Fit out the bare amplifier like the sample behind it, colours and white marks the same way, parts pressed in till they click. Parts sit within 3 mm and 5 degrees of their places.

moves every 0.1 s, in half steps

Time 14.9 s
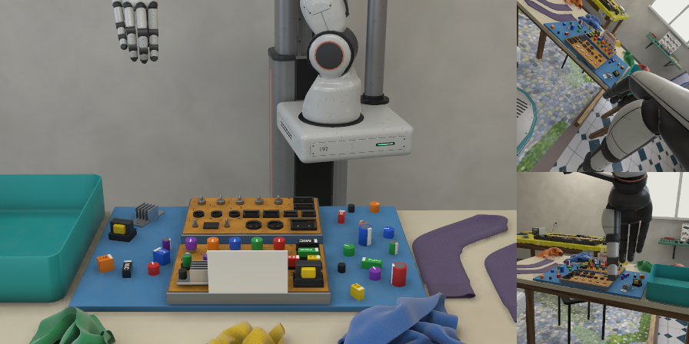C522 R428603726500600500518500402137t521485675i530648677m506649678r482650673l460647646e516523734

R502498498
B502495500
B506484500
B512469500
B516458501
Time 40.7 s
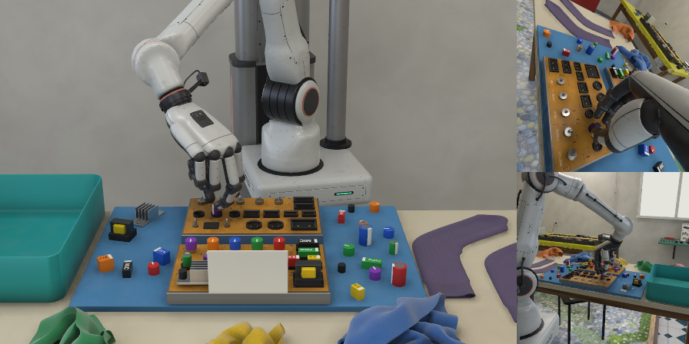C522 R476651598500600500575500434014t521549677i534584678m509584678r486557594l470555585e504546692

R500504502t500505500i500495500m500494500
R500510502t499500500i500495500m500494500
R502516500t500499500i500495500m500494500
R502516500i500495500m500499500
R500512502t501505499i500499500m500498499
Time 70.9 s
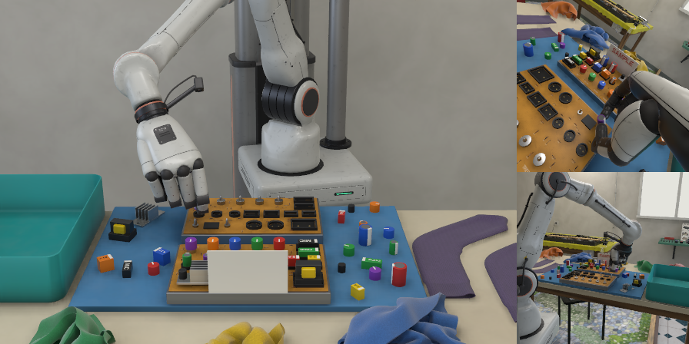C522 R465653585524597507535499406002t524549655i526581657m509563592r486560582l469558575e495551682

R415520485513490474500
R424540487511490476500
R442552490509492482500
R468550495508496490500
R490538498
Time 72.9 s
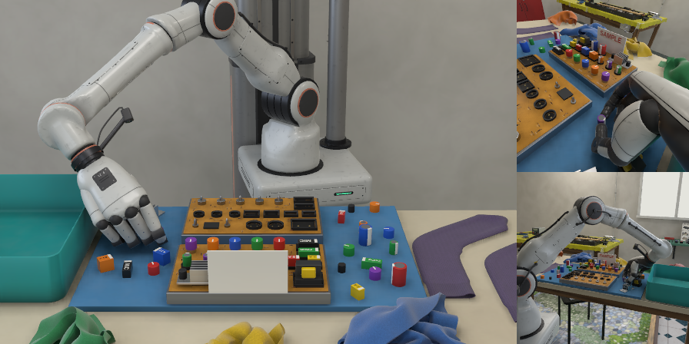C522 R448667582542589518541499409002t524549655i526581657m509563596r486559585l470557577e472571665

hold
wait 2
Rt500501499i500498499
Rt499500500i500499500
R500496502t500499500i500501500
Rt500498500i500502500
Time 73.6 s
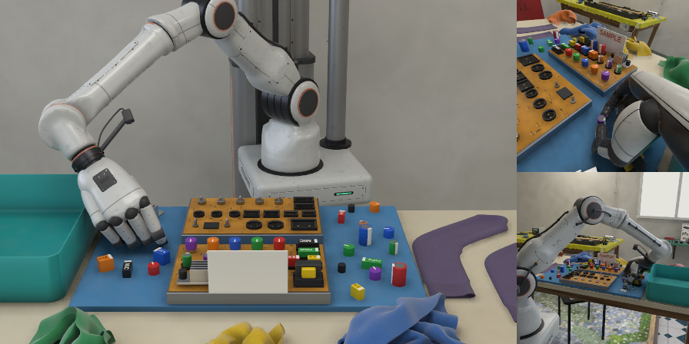C522 R448667582542589518541499409003t524548655i526582657m509563596r486559585l470557577e472571665

Rt501498500i500503500
R502494500t500497500i499503500
R502478500t500496500i499506500m500500503r500500503l500499502
R502458502t500498500i499505499r500500504l500500504
R502442504m499501505r500501505l500500504
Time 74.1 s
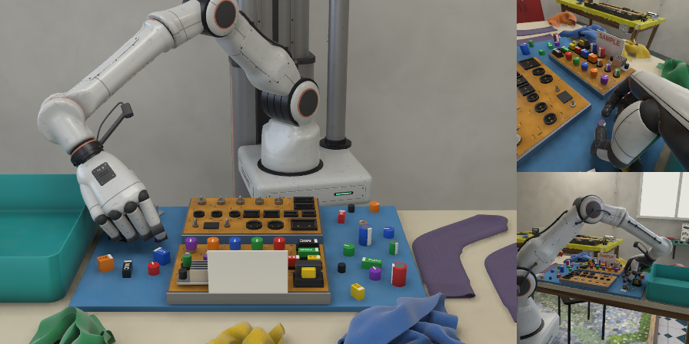C522 R448662582542589518541499409011t524544655i525588657m509563598r486559587l469556579e473570666

R502434502m499500503r500500503l500500504
R502446502m500500503r500500503
R502462502m500500503l500500502
R502484502m500500503r500499502l501500502
Rm500500503r500499502l501499501
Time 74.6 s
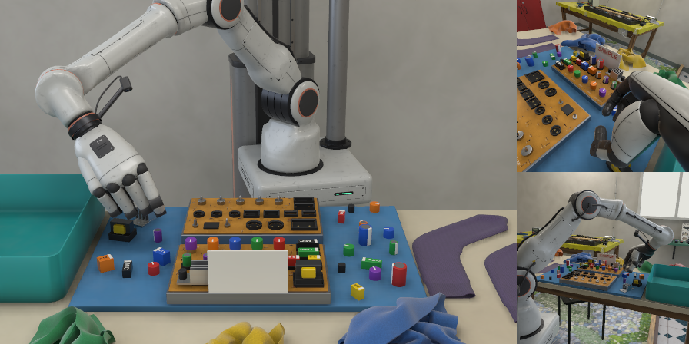C522 R448650582542589518541499409011t524544655i525590657m509563603r486559592l469556583e475567668

Rl501499501
Rm500499502r500499501
hold
Rt500496506i500505507m499499507
Rt500480518i498523519m498507532
Rt501463522i501543521m498539561
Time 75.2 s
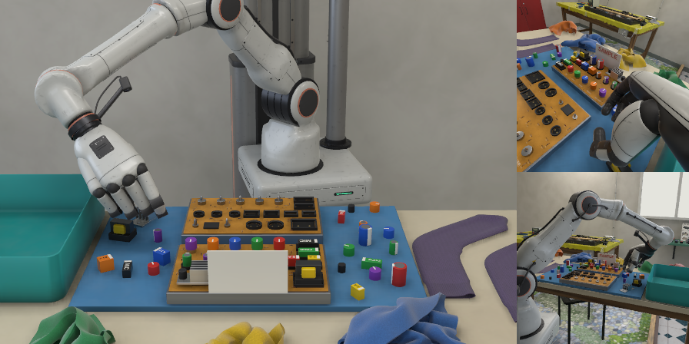C522 R448651582542589518541499409020t524538662i524598666m508561616r486557593l470555584e475567668

Rt500450514i508545512m499572562
Rt498460503i506531502m502572538
Rt497478498i508515499m502549512
Rt498492498i504507499m502524501
hold
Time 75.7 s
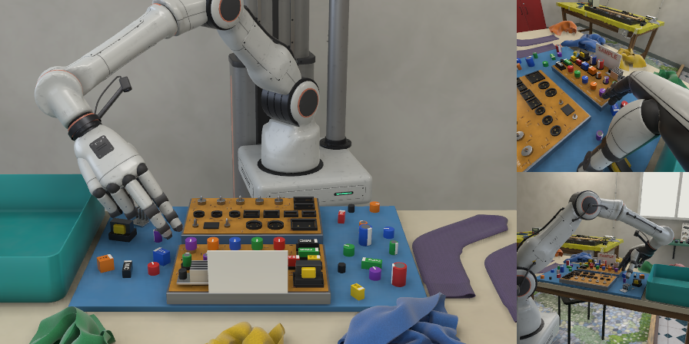C522 R448651582542589518541499409137t522485676i533647677m509644679r486557593l470555584e475567668

hold
R502496504496510510500t499506501i500492501m500494499
R502496506493522520500t500511501i500488501m500488500
R506492510491532530500t500512501i500489500m500488500
R506496510491538538500t500512500m500488500
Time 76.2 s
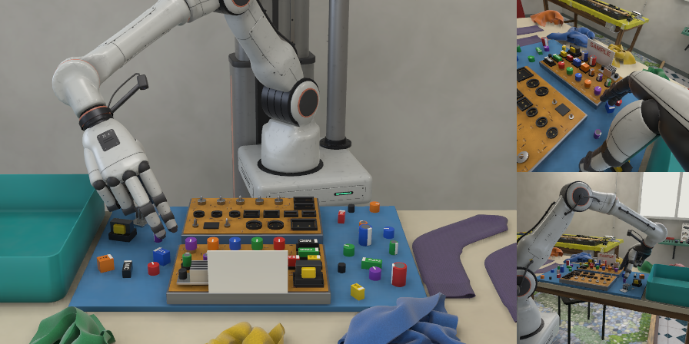C522 R448651582533594510527500404121t522495677i533635679m509638678r486557593l470555584e483558675

R508498508491542542500t500512500i500495499m500488500
R508502508493542542500t500512500i500490500m500488500
R508508506497532534500t500512500i500489500m500488500
R506516504499520524500t500511500i500489500m500488500
R502514502498510514500t500510500i500489500m500488500
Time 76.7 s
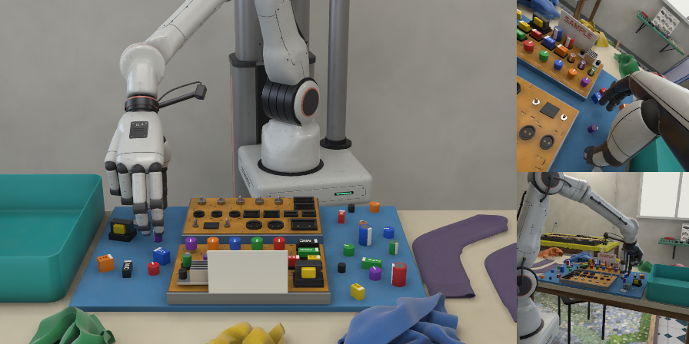C522 R448653583503600500495501400087t522513677i533623678m509620678r486557593l470555584e502547690

Rt500510500i500489500m500488500
R502498502500500502500t500510500i500489500m500488500
Rt500509500i500488500m500488500
Rt500509500i500488500m500488500
R500500500t500509500i500487500m500488500
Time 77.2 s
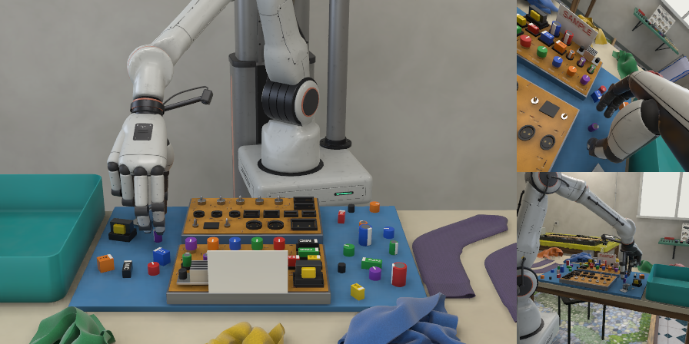C522 R448654583501600500493500400054t522528677i533604678m509600678r486557593l470555584e503547691

Rt500510500i500487500m500488500
Rt500510500i500487500m500495500
R502500502500506502500t500511500i500494500m500495500
R502502502500514502500t500501499i500498499
R502504502500516500500t500504499i500497499m500495499r500500498l500501498
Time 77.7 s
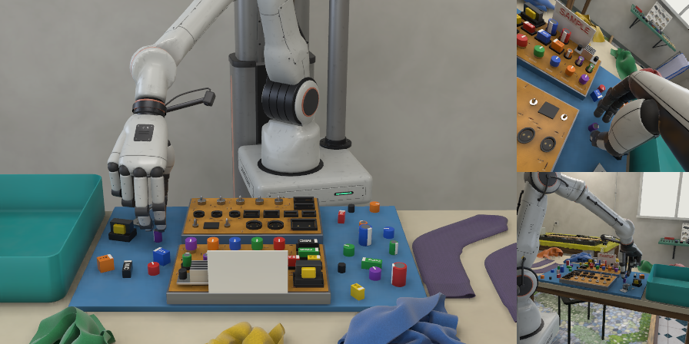C522 R448655583500600500488500401026t522542677i534589678m509589678r486557593l470555584e503547691

R500502502500516500500t500502500i500498500m500499500r500500501l500500501
R500510500500512500500t500502500i500499500m500499500r500500501l501500500
R500520500t500505499i500498499m500498499r500501498l500500498
R502520502t499502500i500501500m500501500r499500500l501500500
R502512502t500502500i500499500m500500499
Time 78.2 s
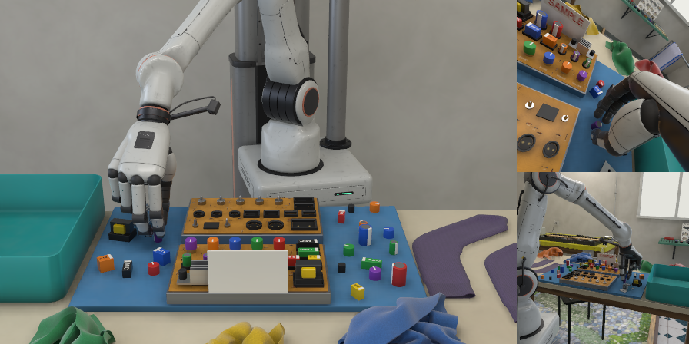C522 R448658583501600500480501402020t522545676i534586677m509586677r486558592l470556583e504547691

R502506500t500503500i500498500m500499500r500500497l500500498
Rt500499500i500500501m500501500r500500501l500500501
R500498502t500499501m500501501l500500501
R500498502
hold
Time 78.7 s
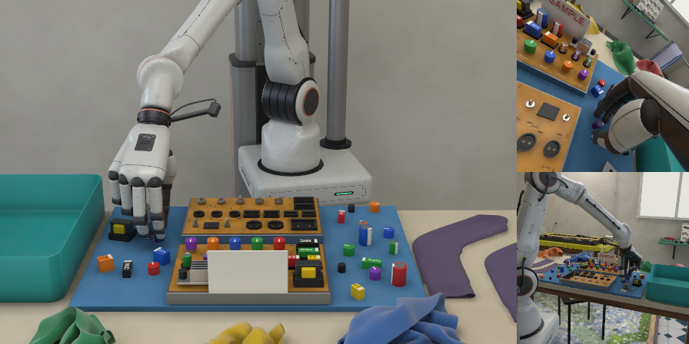C522 R448659583500600500480500402022t521545677i534587679m509588678r486557594l470555585e503547690

Ri500500499
hold
R500500500
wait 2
R500498502
hold
Rt500506500i500497501m500495500
Rt500507500
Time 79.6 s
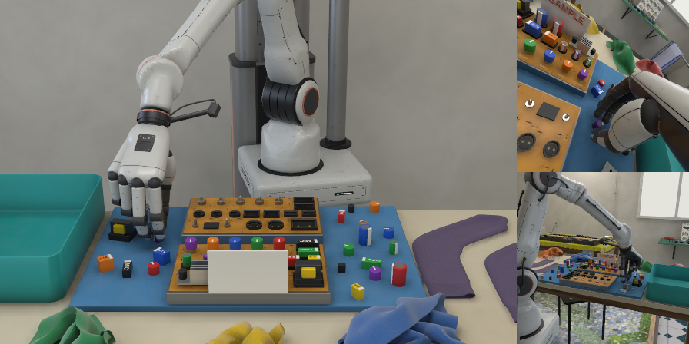C522 R448660583500600500480500402017t522547677i534586678m509585678r486557594l470555585e503547690

R500500500i500495500m500495500
Rt500506500i500493500m500494500
Rt500506500i500493500m500495500
Rt500501500i500496500m500494500
Rt500505498i499498499m500499499r500500499
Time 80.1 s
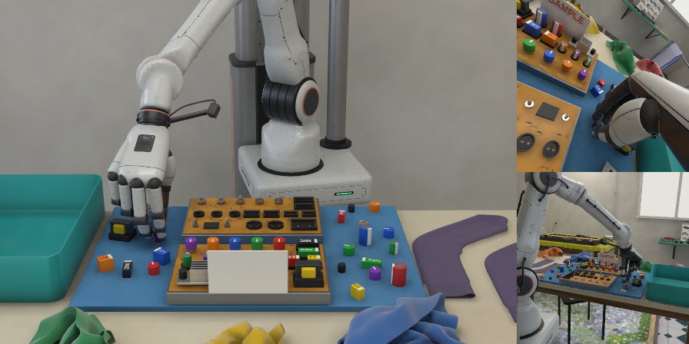C522 R448660583500600500480500402008t521551678i534580679m509579679r486557594l470555585e503547690

Rt501510496i499497498m500498498r500501496l501501497
R502490502t501513496m499498498r500500496l501501496
R504468504500506500500t501510497i499496498m499496498r500500496
R508452506500514500500i499495498r500500496l501501496
R516456509500524500500i498494498m500496498r500500496
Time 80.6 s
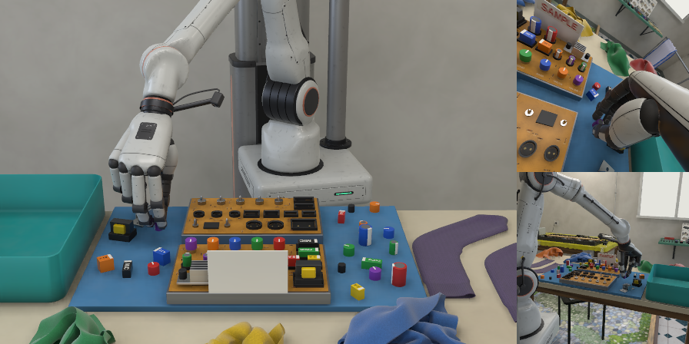C522 R449653583501600500473500404005t521554677i534581678m508580678r486557588l470557579e506546693

R520470511502530500500r500501496l501501497
R520480511502532502500r500501496l500501497
R518486511500532502500
R520490511500534500500r500501496l500501497
R520492509502534500500
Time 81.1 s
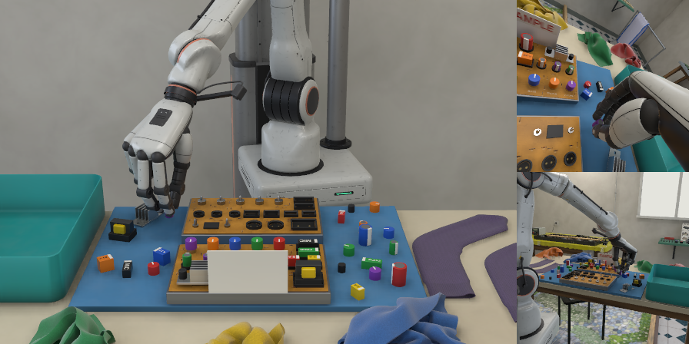C522 R454648586501600500444500417005t521554677i534582678m509579678r486559583l469559575e513544701

R520494511502534502500r500501497l500501497
R522496511502538502500r499502498
R527498515502544500500
R529500515502550500500
R531498517502554502500
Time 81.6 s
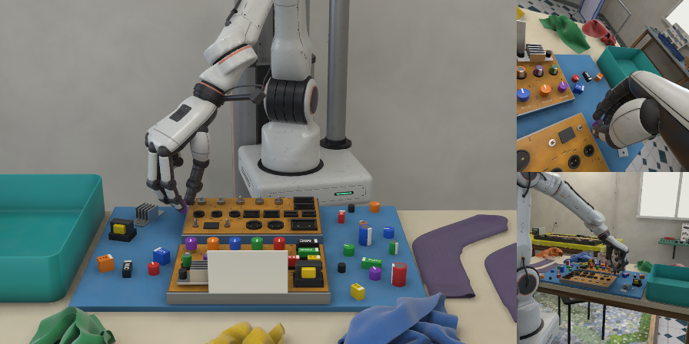C522 R461648590501600499415500447005t522554677i534582678m509579678r485560580l469559573e515544704

R535500519502558502500
R537500519502560500500
R535502519504560500500
R535502519504562498500
R537504519504562498500
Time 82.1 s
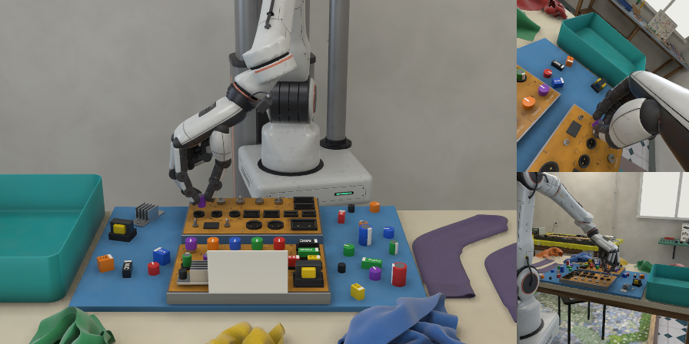C522 R470647595500600498400500503005t522554677i534582678m509579678r485560580l469559573e516545697

R535506519504556498500
R529510517504548498500
R518518511504532498500
R510522508504518498500
R506514504502508498500t500507498i499493498r500501499
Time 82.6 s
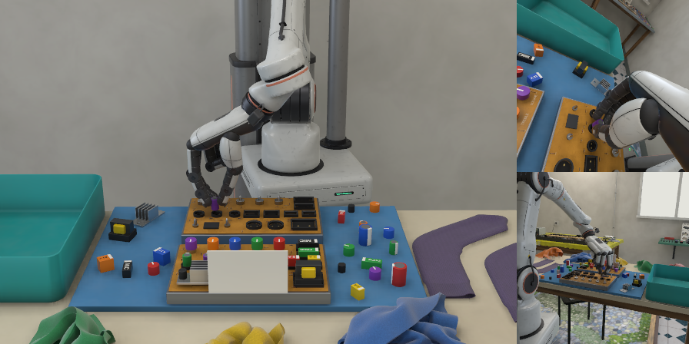C522 R476651598499600499407500536005t521554677i534582678m509579678r485560580l469559573e516547687

R502502502502502498500
hold
hold
R504502502500504504500t501510497
R506504502500506508500t501515495i498491497m500494497
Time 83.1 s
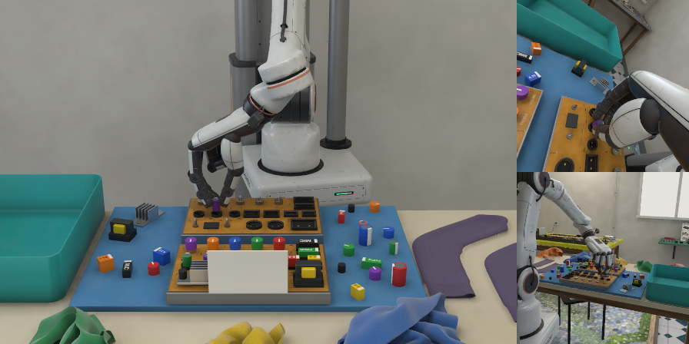C522 R477651598498600500407498538005t521554677i534581678m509579678r486561580l469559572e516547686

R504508500500504506500t502516495m500493497
R502510502t502516495i498490496
R500508502
R500504502
hold
